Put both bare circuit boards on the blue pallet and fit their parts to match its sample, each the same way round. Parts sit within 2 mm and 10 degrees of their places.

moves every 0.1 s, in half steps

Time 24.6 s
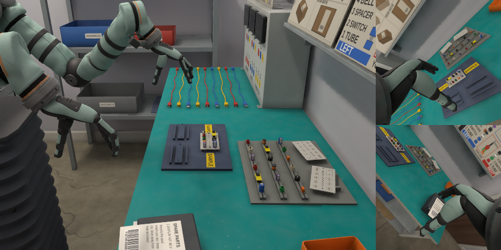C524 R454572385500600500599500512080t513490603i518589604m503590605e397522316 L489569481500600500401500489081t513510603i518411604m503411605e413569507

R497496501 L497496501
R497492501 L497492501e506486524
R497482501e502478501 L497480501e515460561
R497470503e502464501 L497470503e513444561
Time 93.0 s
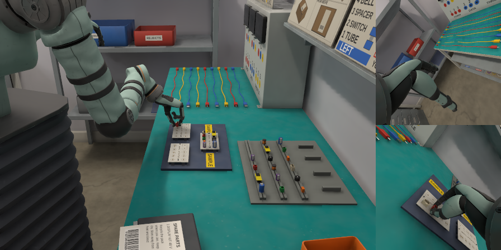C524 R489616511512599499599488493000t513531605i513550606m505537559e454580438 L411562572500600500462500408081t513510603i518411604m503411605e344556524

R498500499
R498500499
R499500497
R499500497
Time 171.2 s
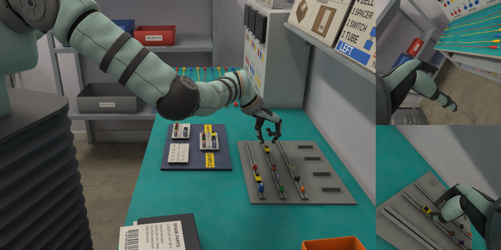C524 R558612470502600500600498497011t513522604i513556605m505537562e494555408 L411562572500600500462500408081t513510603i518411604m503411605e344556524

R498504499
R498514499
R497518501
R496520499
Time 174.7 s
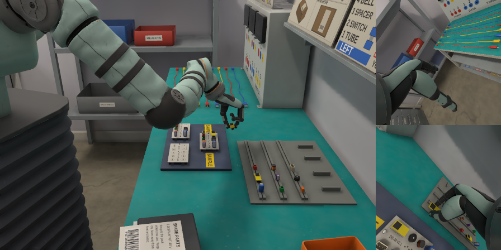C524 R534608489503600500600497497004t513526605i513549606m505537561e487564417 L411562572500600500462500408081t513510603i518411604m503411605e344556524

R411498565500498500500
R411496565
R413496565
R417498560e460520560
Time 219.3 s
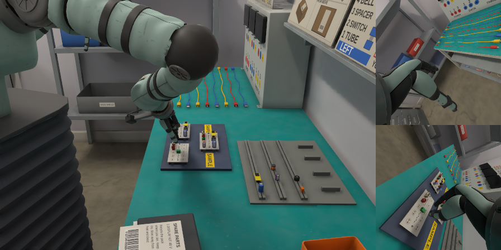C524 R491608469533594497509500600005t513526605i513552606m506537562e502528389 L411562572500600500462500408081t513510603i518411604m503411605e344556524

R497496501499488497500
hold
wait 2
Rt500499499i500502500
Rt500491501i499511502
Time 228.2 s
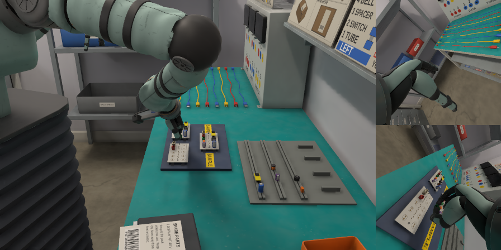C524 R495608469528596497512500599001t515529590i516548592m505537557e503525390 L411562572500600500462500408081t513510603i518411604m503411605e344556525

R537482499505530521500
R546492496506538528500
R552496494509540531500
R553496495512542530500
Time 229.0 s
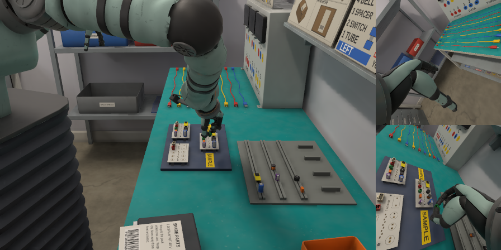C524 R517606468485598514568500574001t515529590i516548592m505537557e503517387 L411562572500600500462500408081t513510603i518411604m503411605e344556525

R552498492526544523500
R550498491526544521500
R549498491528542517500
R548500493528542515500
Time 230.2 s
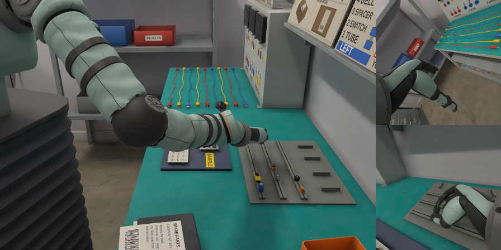C524 R545611466501565576600500499001t515529590i516548592m505537557e480554379 L411562572500600500462500408081t513510603i518411604m503411605e344556525

R503536499
R500532500500502500500
R498524499
R497516501
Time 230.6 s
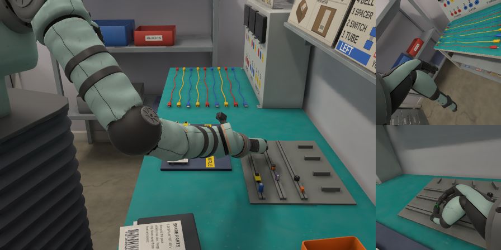C524 R546617466502564577600500497001t515529590i516548592m505537557e477560383 L411562572500600500462500408081t513510603i518411604m503411605e344556525

hold
hold
hold
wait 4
R497498501500508500500
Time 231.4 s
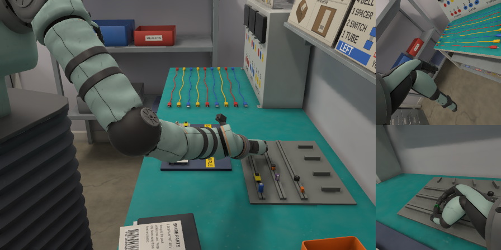C524 R546619466502565576600500497001t515529590i516548592m505537557e476561383 L411562572500600500462500408081t513510603i518411604m503411605e344556525

R497498501500516500500
R497496501500514500500
R497496501500510500500
R498498499
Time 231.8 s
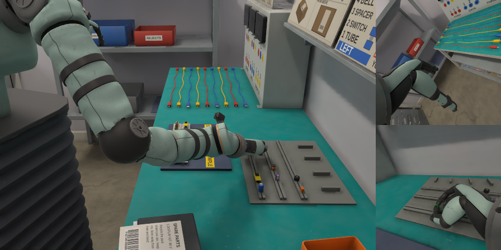C524 R546619466509565576599501487001t515529590i516548592m505537557e471566386 L411562572500600500462500408081t513510603i518411604m503411605e344556525

R498500499
R498500499
R498500499
R496500499
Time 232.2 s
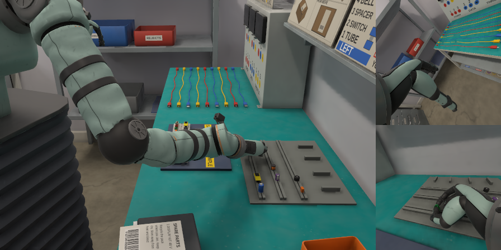C524 R546620466510565576599501487001t515529590i516548592m505537557e470567386 L411562572500600500462500408081t513510603i518411604m503411605e344556525

R496500499
R498500499
hold
R498498499
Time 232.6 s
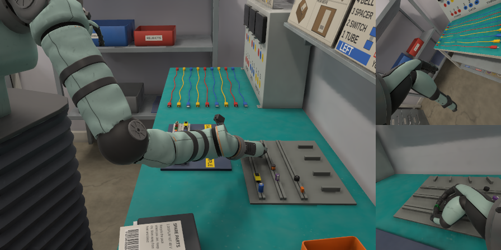C524 R546620466510565576599501487001t515529590i516548592m505537557e470567387 L411562572500600500462500408081t513510603i518411604m503411605e344556525

hold
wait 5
R498498499
R498500499
hold
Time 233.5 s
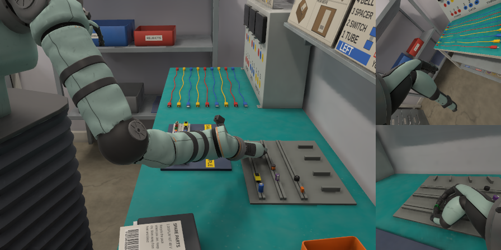C524 R546621466510565576599500487001t515529590i516548592m505537557e470567387 L411562572500600500462500408081t513510603i518411604m503411605e344556525

hold
hold
hold
hold
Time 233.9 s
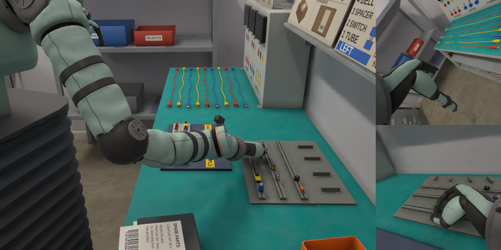C524 R546621466510565576599501487001t515529590i516548592m505537557e470567387 L411562572500600500462500408081t513510603i518411604m503411605e344556525

hold
Rt501501500i500499499
Rt500500501i500499500
Rt500499500i500501500
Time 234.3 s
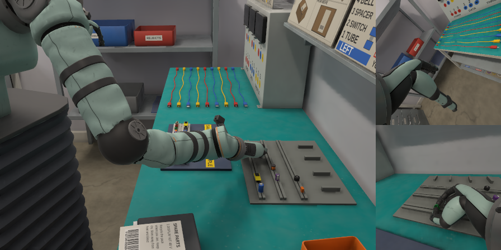C524 R546621466510565576599500487002t515528591i516549592m505537557e470567387 L411562572500600500462500408081t513510603i518411604m503411605e344556525

Rt500498500i500502500
Rt500497500i500503500
Rt500497500i500503500
Rt499496500i499506500m500500502
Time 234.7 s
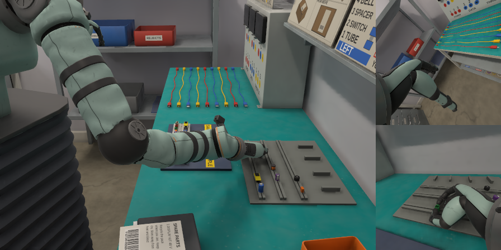C524 R546621466510565576599501487005t515526590i516551592m505537557e470567387 L411562572500600500462500408081t513510603i518411604m503411605e344556525

Rm500500503
Rt500498500m500500504
Ri499501500
Rm500500502
hold
R496492499
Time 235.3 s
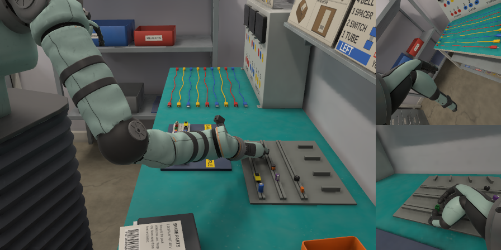C524 R546621466510565576599501487010t515523590i514556592m505537562e470567387 L411562572500600500462500408081t513510603i518411604m503411605e344556525

R496482499
R498472499
R498464499
R498462499
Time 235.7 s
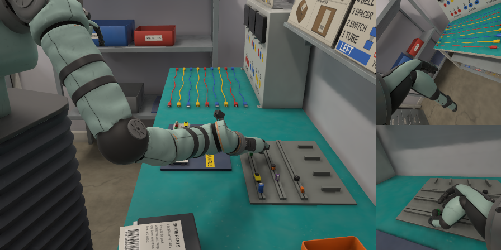C524 R546616466510565576599500487010t515523590i514556592m505537562e471566385 L411562572500600500462500408081t513510603i518411604m503411605e344556525

R498470499
R498482499
R498490499
hold
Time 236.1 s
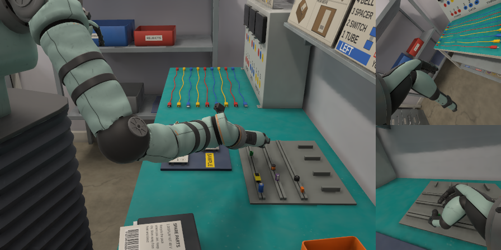C524 R546612466510565576599501487010t515523590i514556592m505537562e471564383 L411562572500600500462500408081t513510603i518411604m503411605e344556525

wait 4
Rt500499501i500501502
Rt500494507i498508508
Rt500482513i498520513
Rt500474512i499526510
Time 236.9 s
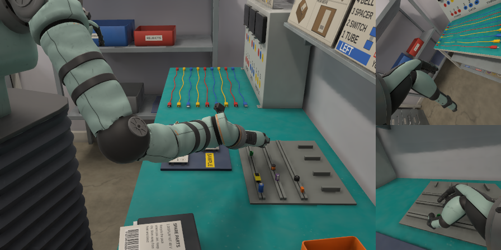C524 R546612466510565576599500487029t515512601i512571603m505537562e471564383 L411562572500600500462500408081t513510603i518411604m503411605e344556525

Rt499474506i501521504
Rt498483501i501513499
Rt498491499
hold
hold
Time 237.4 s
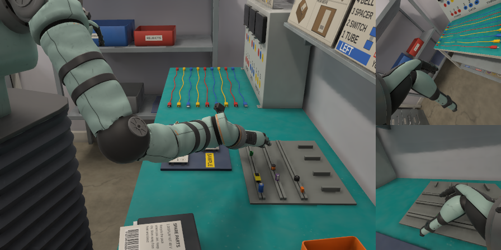C524 R546612466510565576599500487060t513489603i513589604m505537562e471564383 L411562572500600500462500408081t513510603i518411604m503411605e344556525

R498486499497500501500t500510501i500495501
R498478499493500502500t500514501i500489501
R498476499482498502500i500489501e531472491
R497478501471496504500t501509500i500488500e545460494
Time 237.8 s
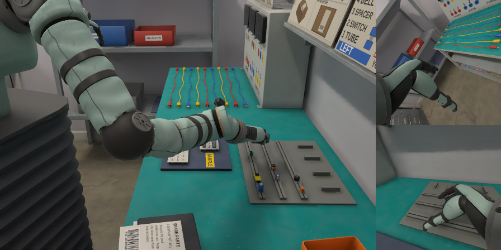C524 R546609466509570571599501487045t512500604i513579605m505537562e475561381 L411562572500600500462500408081t513510603i518411604m503411605e344556525

R497484501457494505500i500488500e556454504
R499488502447492505500t500502499i500488500
R499490502442492506500t499502499i499488500
R499492502442492506500t500508500i500488500
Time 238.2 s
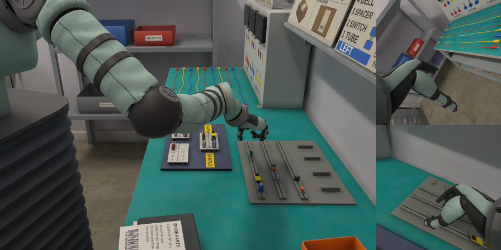C524 R546608466503591540600500492031t513506605i513564605m505537562e487551385 L411562572500600500462500408081t513510603i518411604m503411605e344556525

R499494502447494503500t500510500i500495500
R497498501456494503500t500509500i500496500
R497506501465496502500t500510500i500498500
R497510501474496501500t500502499i500495499
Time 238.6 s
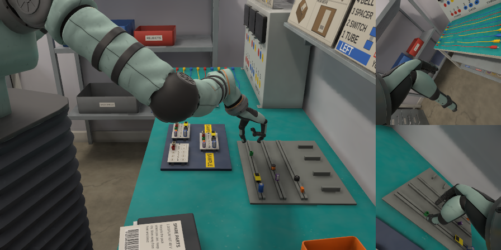C524 R546609465500600507600500496017t513517605i513557605m505537562e494550395 L411562572500600500462500408081t513510603i518411604m503411605e344556525

R498512499485498501500t500502499i500495499m500500498
R498512499494500500500t500504500i500499500m500500501
R496506499t500504500i500499500m500500499
Rm500500499
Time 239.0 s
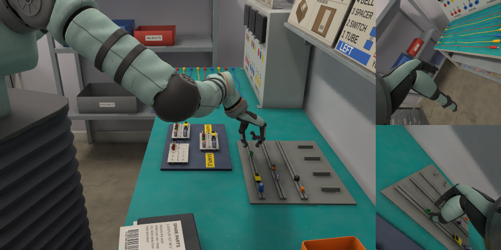C524 R546612465500600500600500497012t513521605i513554605m505536562e494551398 L411562572500600500462500408081t513510603i518411604m503411605e344556524

R498496499t500501500i500501500m500500501
Ri500502500
hold
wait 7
R496496500
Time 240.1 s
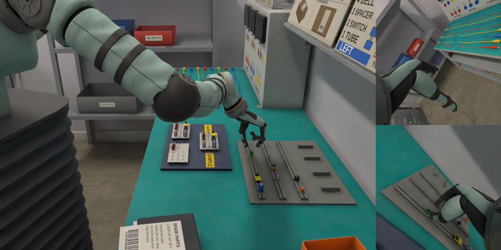C524 R546612465500600500600500497011t513522604i513556605m505536563e494551398 L411562572500600500462500408081t513510603i518411604m503411605e344556525

R494496504 B499498499
R493496508 B498496498
hold
hold
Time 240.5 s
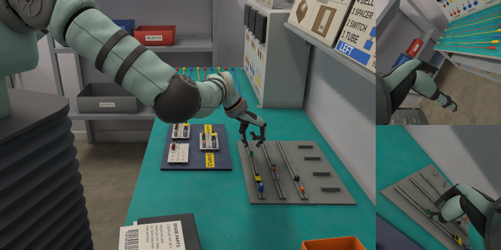C524 R546612465500600500600500497011t513522604i513556605m505536563e494552397 L412562571500600500461500408081t513510603i518411604m503411605e345556524

hold
hold
hold
hold
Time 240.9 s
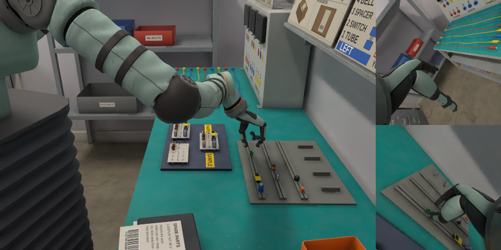C524 R546612465500600500600500497011t513522604i513556605m505536563e494552397 L412562571500600500461500408081t513510603i518411604m503411605e345556524

hold
Re495508502
R497496501e476532506
Re458556514
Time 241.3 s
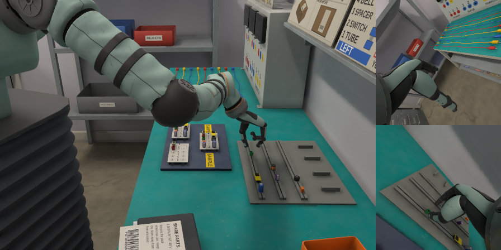C524 R546612465500600500600500497011t513522604i513556605m505536563e492555398 L412561571500600500461500408081t513510603i518411604m503411605e345556524

Re449562521
Re445560526
Re446556535
Re456542532
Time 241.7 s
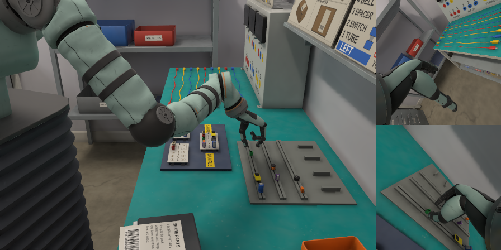C524 R546612465499600500600501497011t513522604i513556605m505536563e480568403 L412562571500600500461500408081t513510603i518411604m503411605e345556524

R498496499
hold
hold
R497488497
